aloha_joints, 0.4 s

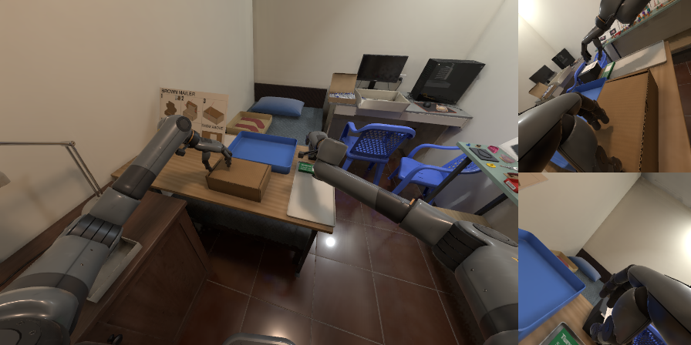R joints 52 46 -57 84 8 -46 70, 776 -158 130, 48 0 -88, 88 4 48, 38, tips 17 20 123, 26 79 125, 6 72 125, -15 72 121. L joints 41 42 -16 84 78 -80 -37, 657 218 107, 4 -8 -100, -46 88 -9, 56, tips 17 -11 123, 27 -83 125, 6 -83 124, -16 -84 121. Torso joints 624. Base. Head 5 42. Camera 133 8 556, 74 7 -67, 9 -100 0
[0.715, 0.732, -0.284, 1.472, 1.366, -1.390, -0.651, 0.58, 0.017, -0.011, 0.123, 0.027, -0.083, 0.125, 0.006, -0.083, 0.124, -0.016, -0.084, 0.121, 0.908, 0.794, -0.991, 1.474, 0.145, -0.802, 1.220, 0.40, 0.017, 0.020, 0.123, 0.026, 0.079, 0.125, 0.006, 0.072, 0.125, -0.015, 0.072, 0.121, 0.624, 0.000, 0.000, 0.000, 0.089, 0.732]

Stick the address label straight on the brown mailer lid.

[0.797, 0.728, -0.273, 1.284, 1.474, -1.477, -0.906, 0.59, 0.017, -0.010, 0.123, 0.027, -0.083, 0.125, 0.006, -0.083, 0.125, -0.016, -0.083, 0.121, 0.891, 0.738, -0.932, 1.245, -0.065, -0.744, 1.380, 0.33, 0.017, 0.023, 0.123, 0.026, 0.072, 0.125, 0.006, 0.070, 0.124, -0.015, 0.071, 0.120, 0.624, 0.000, 0.000, 0.000, 0.089, 0.732]
